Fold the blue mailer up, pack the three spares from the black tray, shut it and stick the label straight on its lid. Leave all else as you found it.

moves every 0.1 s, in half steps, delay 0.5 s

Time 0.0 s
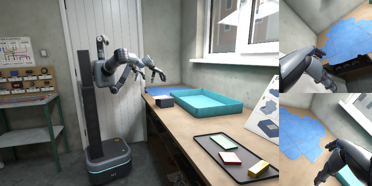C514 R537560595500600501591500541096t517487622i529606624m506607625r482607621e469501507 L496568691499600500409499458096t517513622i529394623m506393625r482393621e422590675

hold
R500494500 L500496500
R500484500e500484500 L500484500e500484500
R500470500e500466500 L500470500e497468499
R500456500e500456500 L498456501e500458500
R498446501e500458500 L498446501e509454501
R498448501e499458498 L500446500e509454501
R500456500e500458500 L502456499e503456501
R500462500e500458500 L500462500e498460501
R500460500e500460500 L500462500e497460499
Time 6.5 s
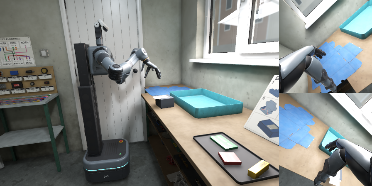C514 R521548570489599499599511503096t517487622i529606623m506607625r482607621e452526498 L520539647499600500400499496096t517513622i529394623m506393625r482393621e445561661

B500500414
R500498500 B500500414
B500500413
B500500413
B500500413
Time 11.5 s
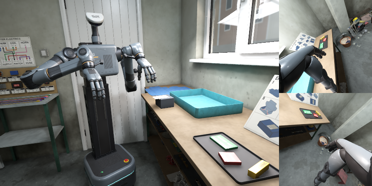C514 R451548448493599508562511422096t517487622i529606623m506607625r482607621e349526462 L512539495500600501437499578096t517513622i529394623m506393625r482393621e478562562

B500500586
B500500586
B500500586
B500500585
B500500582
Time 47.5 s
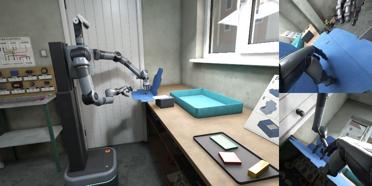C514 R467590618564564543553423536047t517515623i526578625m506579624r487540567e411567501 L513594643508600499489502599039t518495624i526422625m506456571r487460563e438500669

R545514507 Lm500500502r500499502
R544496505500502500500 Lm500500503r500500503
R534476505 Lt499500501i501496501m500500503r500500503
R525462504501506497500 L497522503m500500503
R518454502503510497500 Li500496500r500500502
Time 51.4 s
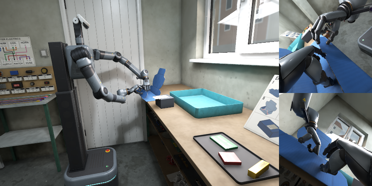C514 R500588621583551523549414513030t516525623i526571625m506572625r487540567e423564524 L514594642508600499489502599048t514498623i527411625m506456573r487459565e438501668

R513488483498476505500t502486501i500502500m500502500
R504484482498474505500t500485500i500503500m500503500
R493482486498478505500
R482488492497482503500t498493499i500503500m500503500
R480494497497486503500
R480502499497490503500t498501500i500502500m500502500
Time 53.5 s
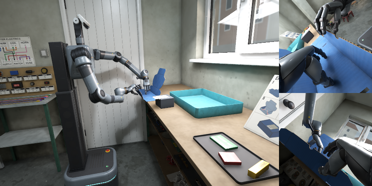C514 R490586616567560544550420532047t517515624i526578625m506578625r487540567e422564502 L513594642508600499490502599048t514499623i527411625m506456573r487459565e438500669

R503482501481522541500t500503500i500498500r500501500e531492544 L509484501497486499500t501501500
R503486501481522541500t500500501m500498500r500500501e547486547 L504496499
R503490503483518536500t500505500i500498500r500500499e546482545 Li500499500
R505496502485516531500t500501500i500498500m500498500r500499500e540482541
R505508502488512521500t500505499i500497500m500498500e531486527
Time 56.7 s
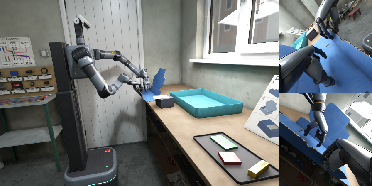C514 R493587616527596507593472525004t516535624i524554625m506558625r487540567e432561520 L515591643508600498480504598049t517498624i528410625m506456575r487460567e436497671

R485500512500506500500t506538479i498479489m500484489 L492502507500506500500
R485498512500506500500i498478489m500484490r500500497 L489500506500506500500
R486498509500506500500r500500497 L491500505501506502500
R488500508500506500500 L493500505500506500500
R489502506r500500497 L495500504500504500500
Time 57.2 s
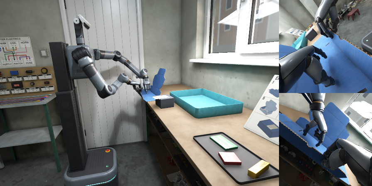C514 R491588617527596506594472521000t516539623i524553625m506552623r487541565e431561522 L514592645508600498483504598049t517498624i528410625m506456575r487460567e436498672

R493500505500502500500
hold
Ri498477488m500485491r500501497
hold
L502500499
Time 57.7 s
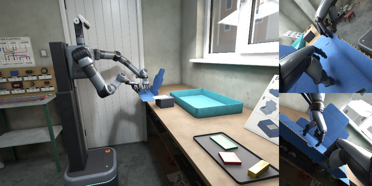C514 R488588619528596505594472517000t516540623i524553625m506552623r487541561e429561526 L512592646508600498487503599049t517498624i528410625m506456575r487460567e435498672

L518502502500502506500
Rr500501499 L533506503500504513500
L530514500501504510500
Rt505529486i499482492m500488494 L516520498
Rt501510497i499494498m500496498 L504526499501500502500
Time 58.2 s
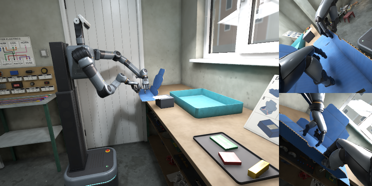C514 R488587620528596505594472516000t516540623i524553625m506552623r487542557e429561526 L512592646508600498487503599049t517498624i528410625m506456575r487460567e436498672

Rt500499500i500501500m500501500r500499501 L498528501
Rt500499500i500501500 L494530502t498499500
R504500501499500498500t500501499i500499499m500499499 Lt497498500
R504496501503496486500t500501499i500499499m500499499
R502492499507492472500t500498499i500503499m500503499 Lt497497500
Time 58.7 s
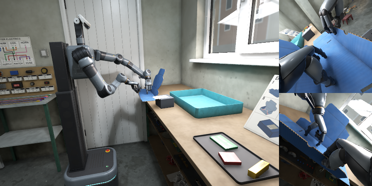C514 R488587620528596505594472517000t516539623i524553625m506553624r486543556e429561526 L517594646501600498489502599050t519499624i528409625m506456575r487460567e442507662

R501492497511490464500t500492499i501512499m500511500r500499503
R502494499510488462500t500496500i501507500m500505501r500499505e515498459 Li500500501
R504494499510488462500t500492500i501508500m500508501r500499505 Lt496497501
R504494499510488462500t501491501i501508501m500510501r500500506
R504494499511488464500t501485500i501513500m500516500 Lt496496500
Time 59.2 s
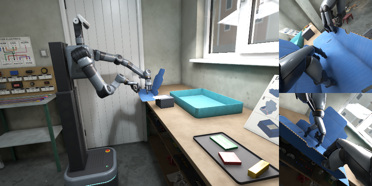C514 R487585619541591510589458519004t516535623i524556624m506555623r487541557e429562523 L517595646501600499488501599050t518499623i528409625m506456575r487460567e442508662

R504496499509490467500t500489500i501511500r500500503
R506500500505494479500m500507500r500500502
Rt500498500 Lt495496500i500501500
hold
hold
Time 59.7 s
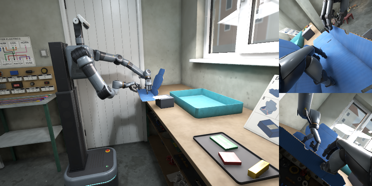C514 R488582618568570523566428522035t517521623i526572625m506572624r487540565e433561513 L517594646501600499488501599050t518499624i528409625m506456575r487460567e442508662

L496530501i500501500
hold
R506504504 Lt495495501
R510504505
Lt494495501
R508504504 Li500501500
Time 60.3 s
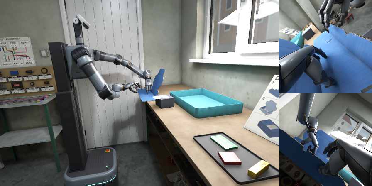C514 R488582618572565525561424522043t517517623i526576624m506577624r487540567e434560512 L517594646501600499488501599050t518499623i528409625m506456575r487460567e442508662

hold
hold
R525498504501504496500t500502500 Lt494494500
R544494505503506490500t500508500i500497500m500497500r500500499 Lt494494499
R555498506503508490500t500511499i500496500m500496499r500500497e521488522
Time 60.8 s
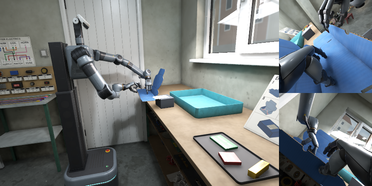C514 R489582619572565525561424522043t517517623i526576624m506577624r487540567e434560512 L517594646501600499488501599050t518499624i528409625m506456575r487460567e442508662

R553504506503508490500t500507500i500498500m500498500
R547512507503508490500t500507499i500497500m500497500 Lt493494500i500502500
R540522505503508490500t500506499i500497500m500497500r500500498
R532528506502506493500t500507499i500496500m500496500r500500497 Li500503500
R520522503t500496501i500501501m500500501r500500503
Ri500502500
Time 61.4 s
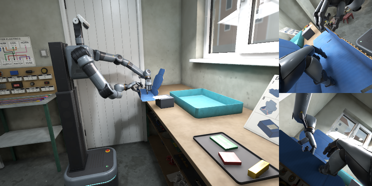C514 R496580619577560523557420517036t517521623i526573624m506574624r487540565e438558516 L517595646501600499488501599050t517499623i528408625m506456575r487460567e442508662

R508506504t500491501 L505506502500500500500i500503501
Rt500491502m500501500 Lt494493500
R505508502t500490501 Lt500498500
Rt500489501 L501508502t504503500
Rt500489501 Lt505504500
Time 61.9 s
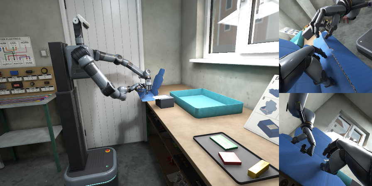C514 R503583620582554520553416513028t517527623i526572625m506571625r487540565e438557521 L517595646501600499487501599050t517499623i528409624m506456575r487460567e442508662

Rt499490501 Lt506504500i500501500
R509512501t499490501 Lt505504500
R515520501500502500500
R517522500t499490501
Lt500501500i500501500
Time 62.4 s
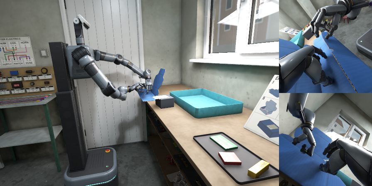C514 R503583620581554520553416513033t518523623i526572624m506572625r487540566e438557521 L518594646501600499488501599046t514496623i527410625m506456575r487460567e442508662

Rt499488502 L501508502501500502500t499499500i500499500
Rt499487502 Lt498499500
hold
Rt499486501
Rt499485501 Lt499499500
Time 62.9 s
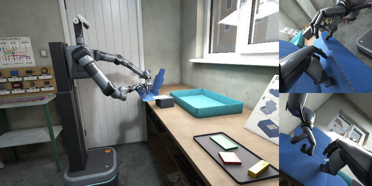C514 R504584620582554520553416512032t517524623i526572624m506572625r487540566e439557522 L518594646501600499487501599049t518499623i527411625m506456575r487460567e442508662

hold
Rt499484501
L502512499
Rt499483501 L502520499i500499500
R510520499t499483501 L502522499
R511524500t499482501
R511526500498500501500
Rt499481501
Rt499480501 Lt499498501i500498500
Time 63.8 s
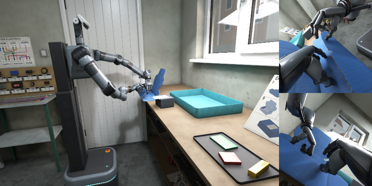C514 R504584620582554520553416512032t517524623i526572624m506572625r487540566e439557522 L518594646501600499487501599049t517499623i527410625m506456575r487460567e442509661

Rt499478501
hold
Rt499477501 Lt499497500i500497499
Rt499476501
Rt499476500
Rt499475500 Li500497500
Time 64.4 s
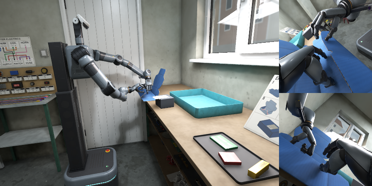C514 R504585620582553520552415512031t517525623i526572624m506572625r487540566e439557523 L518594646501600499487501599049t517499624i527411625m506456575r487460567e442509661

R511516500497498503500t499474500m500501500 Li500497500
R511504500497496503500t499473500i500501500
R504498501498496505500t498474500m500502500 Lt499497500i500496500
R496494499496494506500t498478499i500502500m500502500
R486494497496494508500t498485498 Li500496501
R478492497496494508500i500502501 Lt498497501
R473496497496492508500t501508501i500496500m500496499r500500499
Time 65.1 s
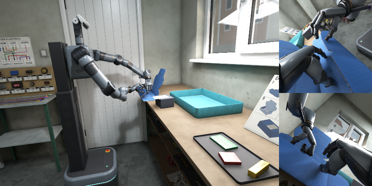C514 R504584620582554521552416513036t517520623i526572624m506573625r487540566e439557521 L518595646500600499487501599049t517499624i528410624m506456575r487460567e442509661

R473500497498492507500t502529500i499489498m500489496r500500497 Lt498497500
R478504497498494507500t503535499i499487497m500488496
R483506500498496507500t502528497i499489497m500489496r500500497
R485508501498496505500t500499500i501511502m500511503r500500503 Lt497497500i500498499
R487510500498496505500t499493501i501511503m500511504
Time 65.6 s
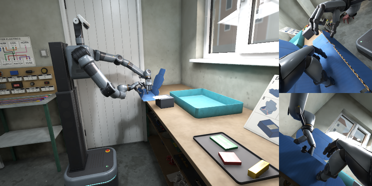C514 R500581620577559524556419518062t515497623i526575625m506575625r487540566e438558515 L518594646500600499487501599049t518498624i528409626m506456575r487460567e442509661

R487512498498496505500t499486501i501514502m500514503
R487512498499496504500t499494500r500500501 Li500499500
R483514500499496504500m500503500 L500522500
R480520499499496503500t500499500e499500490
R487518498499496503500
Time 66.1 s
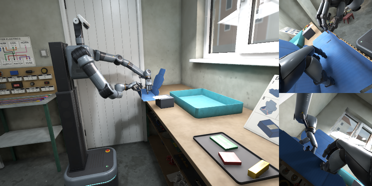C514 R493582619572564526560423522032t517523623i526571625m506572624r487540566e436559512 L518594646500600499487501599049t518498623i528409625m506456575r487460567e442509661

Lt496497500
hold
Li500499500
Rt500501500 Lt496496500
R503482490505500507500 L503512503
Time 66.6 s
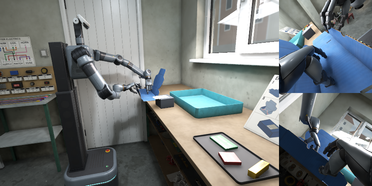C514 R487585619570566528561425525044t517516623i526577625m506577624r487540567e435559510 L518594646500600499487501599049t517498623i528409625m506456575r487460567e442509661

R502448470513498519500 L506498506497500499500i500499500
R505440443522496532500i500499500m500499500 L501492508498500494500i500501500
R510454422531496544500e485486404 L484488504498500488500t499499500
R514468410537496550500t500503500e479476395 L475492496498500488500t502502500
R518476408540498554500t500507500i500497500m500497500r500500498e477468395 L482506496499500492500t503503500
R541486417542500551500t500501500i500499500m500499500r500499500e481464411 L491522499
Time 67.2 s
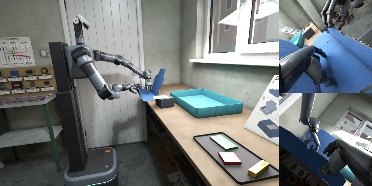C514 R487578614562571534568430521044t517517623i526577625m506577624r487540567e434559505 L519594647500600498487502599047t514496623i528408625m506456575r487460567e442509661

R568494435541502545500t500498500r500500501e490466438 L498530501
R596500453543506538500i500501500m500501500r500500501e502478470 L500530500
R619508470544510533500t500498500e513494502
R635512486538514524500e525508529
R638512495531516516500e531516551
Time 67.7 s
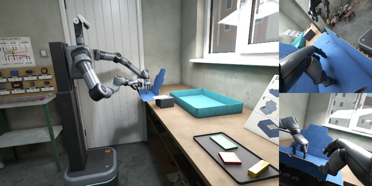C514 R493571593527574562593463504038t517521623i526575625m506575624r487540566e429553479 L515594647507600498487503599049t517498623i528409625m506456575r487460567e438503669

R639510503524520508500e533522573 Lt500498501
R636508513515522499500e533522592
R635510520509524495500e533520611 Lt500498501
R633510522506524494500 Li500501501
R598512518503518497500
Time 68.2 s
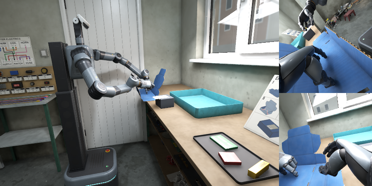C514 R525572587519552583598488486041t517518623i526575625m506576624r487540567e434551480 L516594646507600499486502599050t517499623i528409625m506456575r487460567e438503668

R545510514499510498500 Lt500497500
hold
Li500501500
hold
R504506505
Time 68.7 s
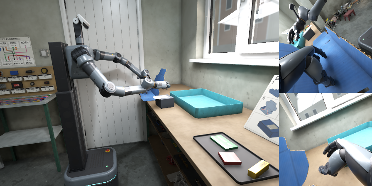C514 R554573590533545583594488469042t517518623i526575625m506576624r487540567e443554506 L516594646507600499486502599050t517499624i528409625m506456575r487460567e438503668

hold
R502508506
Li500502500
hold
hold
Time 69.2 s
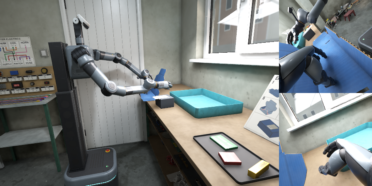C514 R555573590535545582593487467042t517518623i526575625m506576624r487540567e443554509 L516594647507600499486502599050t517499623i528409625m506456575r487460567e438504668

R499516526501502502500 Li500502500
R493528547501504502500 Lt500496501
R491536552501504502500
R490542544499504503500
R490550531499504503500
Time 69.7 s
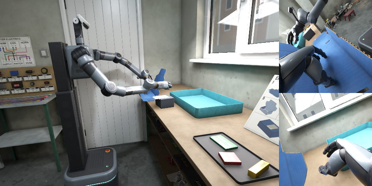C514 R555574590536545582593486467042t517518623i526575625m506576624r487540567e442555509 L516594647507600499486502599050t517499623i528409625m506456575r487460567e438503668

R489552523501500502500e476506547
R479546514504492505500e490506497
R469532507505482507500 Lt500495501
R461530510505472509500
R459532515505466509500t494490501 Lt499495501
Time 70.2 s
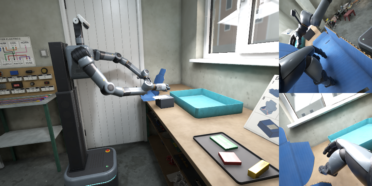C514 R551582600538545581592488464042t517518623i526576625m506576624r487540567e436557526 L516594646507600499486502599050t517499624i528409625m506456575r487460567e438503668

R460536529505462509500t491484502 L498530505i500502500
R464538547505458509500t489479502
R476536570504458505500t488479502 Lt499493500
R498518584504464501500t492499500i500497500m500497500 L499530509t499492500i500499500
R498504571502478499500t499513500i499492500m500492500 L496530508t499492500i500499501
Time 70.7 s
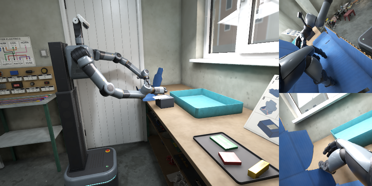C514 R542587602517540590599496483029t527531622i526576625m506576624r487540567e440556514 L515594646508600499486502599050t517500624i527410625m506456575r487460567e439504668

R496502554t502515500i499488500m500488500 L497530503t499493500
R494502543t503500500i499488500m500488500 L498530501496502499500
R496504531498502501500t503502499i500500499m500500499
R496504518t501504498i500503499m500503499r500500498 L497530499
R497504510t501515498i500500499m500500499r500500497 Li500502500
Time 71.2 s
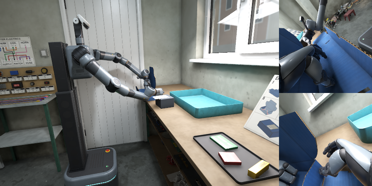C514 R536591617488537592599500513039t513518624i526573625m506573624r487540567e450549521 L515594647507600500486501599049t517498624i528408625m506456575r487460567e438503668

R497506503t500512498i500496500m500496499 L499530498
R496506501i500494499r500500498
R496506501t500505499i500494499m500497499
R498506501t500505499i500493498m500497499r500501498 Lt499493501
R501506502t500505499r500501498 L498530501
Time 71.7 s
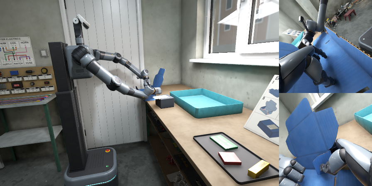C514 R533591624488537592599500513024t517527623i525567624m506567624r487540565e449549525 L515594647508600499486502599049t517498623i528409625m506456575r487460567e438503668

Rt500507498i500493498m500497499r500500497
Rt500507498m500497500r500500497 L499530503
Rt500505499i500495499r500500498 Lt499492501
R505506496t500499500i500499500m500501500r500500501
R505506490t500497501i500502500m500502500r500500502 L498530501
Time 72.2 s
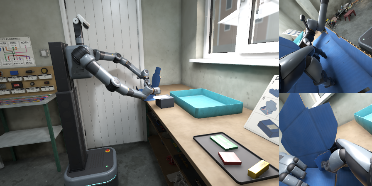C514 R531591624488537592599499513010t516535622i525562623m506561622r487541562e448550523 L515594647508600499486502599049t517499623i528410625m506456575r487460567e438503668

R505506473t500496501i500503500m500503500
R505506456t500497500i500503500m500503500 Lt499492501
R508506440t500497500i500502500m500504500
R508502427498502501500t500492500i501505500m500507500r500500501
R497492410492514501500t500487501i501511500m500512501r500500503
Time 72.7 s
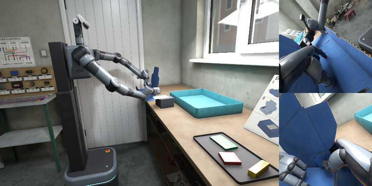C514 R531591623488537592599499513008t516537621i525562624m506560622r487541561e448550522 L515594647508600499486502599049t517499624i528410625m506456575r487460567e438503668

R481482399487526500500t501487502i501510501m500510502r500499504
R451488411492520501500t501491501m500507502
R429500432r500500502
R410512451504492501500t500498500r500500501
R401520466509482501500r500500501
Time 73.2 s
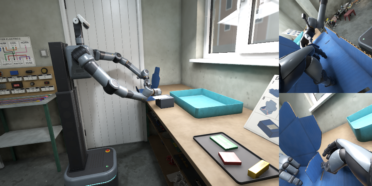C514 R531590605493540591600500508025t516528622i526569624m506568623r487541563e446551503 L515594647508600499486502599049t517499624i528410625m506456575r487460567e438503668

R393522475509478501500t500499500 Lt498491500i500500499
R390518482509482501500
R391512492
R396508507503494501500 Li500500501
R427506528
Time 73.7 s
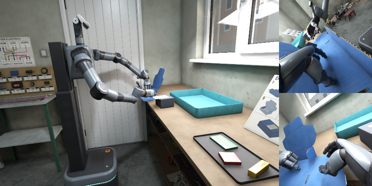C514 R507589585495541591600500506041t517518623i526576625m506575625r487540566e429553479 L515594647508600499486502599049t517499624i528410625m506456575r487460567e438503668

R466506546 Li500501501
R498504554
R518504551
R540504535
R552504522
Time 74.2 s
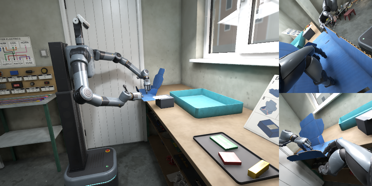C514 R481591587489538592599499513041t517518623i526576625m506575625r487540567e409556473 L515594647508600499486502599049t517498623i528409625m506456575r487460567e438503668

R557502518m500501500
R555502523 Li500502501
R550504533
R541504543
R521504552
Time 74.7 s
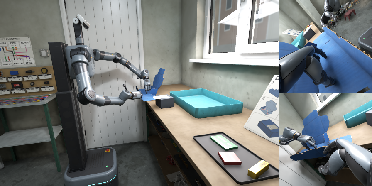C514 R487591596488537592599499513041t517518623i526576625m506575625r487540567e416558480 L515594647508600499486502599049t517498623i528409625m506456575r487460567e438503668

R504504558t500502500i500498500m500497500 Lt499492501
R496504559t500508500i499492500m500492500e510510541 Li500502500
R494504555t500512500i499488500m500488500e509508537
R497504546t500511500i499494500m500488500e507506531
R499504534t500509500i500504500m500495500e504504524
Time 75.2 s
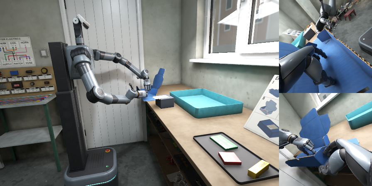C514 R497591606488537592599500513041t517518623i526575625m506576625r487540567e426559489 L515594647508600499486502599049t517498623i528409626m506456575r487460567e438503668

R503506520t500498500i500505500m500498500e503502514
R504504511t502511496i499491498m500495497r500500499e501502508 Li500501499
R503504508t503525490i498480495m500487494r500500497e499500504 Lt499491500
Rt505536483i498476492m500483491e498500501
R505504502t504529486m500486493r500500497
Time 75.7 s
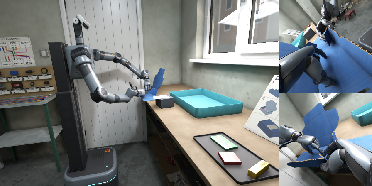C514 R495591618488537592599500513020t516529624i525568625m506564625r487540567e428561498 L515594647508600499486502599049t517499624i528410625m506456575r487460567e438503668

Rt504527487i499485494m500486494r500500497
Ri499484494r500500497 Li500502501
Rr500500497
Rt504522490i499487495m500489495r500500497
R504504501t502515494i499491497m500493497r500500498
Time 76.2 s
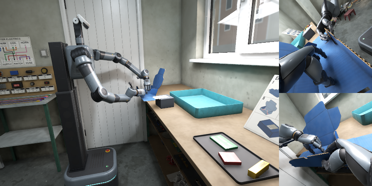C514 R494591619488537592599499513002t517539620i525558622m506557621r487540563e428561499 L515594647508600500486501599049t517498623i528409624m506456575r487460567e438503668

R506504498t501505498i500497499m500498499r500500501 Lt499491501
R507504491t500499500i500501500m500501500 Li500503501
R512504474i500501500
R517504453t500499500i500502500m500502500 Lt499491501
R520504438t500499500i500503500m500502500
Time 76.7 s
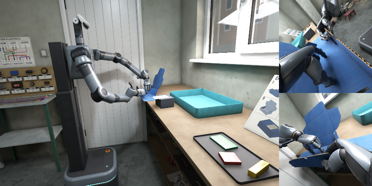C514 R494591618488537592599499513003t517538621i524557623m506557623r487540559e428561499 L515594647508600499486502599049t517498623i528409625m506456575r487460567e438503668

R521504427t500495500i501506500m500507500r500500501
R509504407t500487501i501513501m500513501r500500503
R495504402t500485501i501514501m500515501r500500504
R495504434r500500504
R501504478t500494501m500506501r500500503
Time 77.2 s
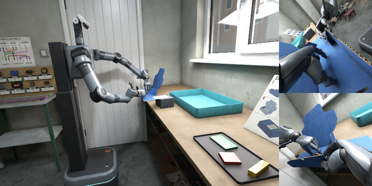C514 R496591610488538592599500513009t516534622i525560624m506559623r487540561e427560492 L515594647508600499486502599049t517498624i528409625m506456575r487460567e438503668

Ri500502500
Rr500500501
hold
hold
hold
